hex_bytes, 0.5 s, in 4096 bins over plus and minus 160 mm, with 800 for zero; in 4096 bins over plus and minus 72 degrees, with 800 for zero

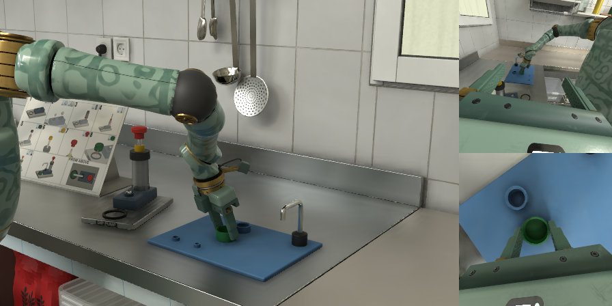R -2 514 1342, 27 94 20, 58 0 -81, 49. L -494 196 1589, 80 7 -60, -61 12 -79, 110. Base. Camera 546, 0 24 97, 100 -1 0

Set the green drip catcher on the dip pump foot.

7726F968082680079694C800800800800800800000800800800
